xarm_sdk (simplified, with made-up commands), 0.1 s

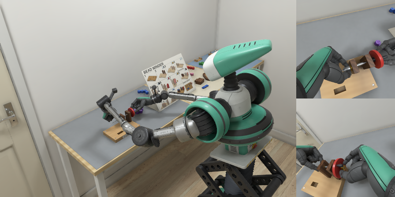R 658 128 879, 1 89 -46, 100 0 2, 8, tips 15 30 124, 17 63 124, 7 44 69, -9 40 61, -21 40 56. L 657 248 878, -30 -50 -81, -94 0 34, 3, tips 15 -33 124, 16 -58 126, 7 -45 63, -10 -43 55, -22 -42 51. Base. Camera -470 1009 1773, 65 -58 -50, -69 -72 -6
right.set_servo_cartesian([657.8, 127.8, 879.2, 177.4, -62.6, 92.1])
right.set_gripper_position(72)
right.move_thumb(15.3, 30.3, 124.2)
right.move_index(16.7, 63.1, 124.4)
right.move_middle(6.6, 43.9, 69.3)
right.move_ring(-9.4, 40.4, 61.3)
right.move_little(-21.2, 40.1, 56.0)
left.set_servo_cartesian([657.1, 248.0, 877.9, 157.3, -28.1, -79.0])
left.set_gripper_position(26)
left.move_thumb(15.2, -33.4, 124.1)
left.move_index(15.9, -57.8, 125.7)
left.move_middle(6.6, -44.8, 62.7)
left.move_ring(-9.8, -42.7, 55.5)
left.move_little(-21.8, -42.1, 50.7)
base.move(0.0, 0.0, 0.0)

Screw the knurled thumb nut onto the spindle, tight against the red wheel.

right.set_servo_cartesian([656.5, 127.8, 879.9, 132.3, -52.7, 131.0])
right.set_gripper_position(80)
right.move_thumb(14.6, 30.9, 124.1)
right.move_index(16.1, 64.8, 124.9)
right.move_middle(6.6, 43.9, 73.3)
right.move_ring(-9.9, 40.4, 65.3)
right.move_little(-21.2, 39.1, 59.0)
left.set_servo_cartesian([657.2, 248.2, 877.7, 157.3, -28.1, -79.0])
left.set_gripper_position(0)
left.move_thumb(16.2, -53.9, 116.8)
left.move_index(20.0, -36.1, 116.7)
left.move_middle(6.6, -44.9, 62.8)
left.move_ring(-9.9, -42.9, 55.2)
left.move_little(-21.5, -42.1, 50.7)
